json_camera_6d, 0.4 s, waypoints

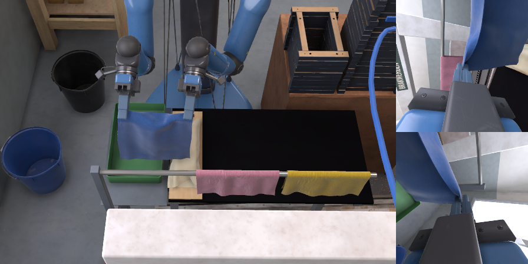R -234 -51 1450, -6 99 -14, -1 -14 -99, 6. L -30 -49 1457, -14 98 -14, 5 15 99, 2. Base. Camera 1542, 1 -53 -85
{"right": {"position": [-0.234, -0.051, 1.450], "rotation": [0.998, 0.055, -0.020, -0.012, -0.142, -0.990], "gripper": 0.006}, "left": {"position": [-0.030, -0.049, 1.457], "rotation": [-0.989, -0.131, 0.072, 0.052, 0.150, 0.987], "gripper": 0.002}, "base": [0.000, 0.000, 0.000]}

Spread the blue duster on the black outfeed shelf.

{"right": {"position": [-0.234, -0.051, 1.450], "rotation": [0.998, 0.055, -0.020, -0.012, -0.142, -0.990], "gripper": 0.006}, "left": {"position": [-0.030, -0.049, 1.457], "rotation": [-0.989, -0.131, 0.072, 0.053, 0.148, 0.988], "gripper": 0.000}, "base": [0.000, 0.000, 0.000]}
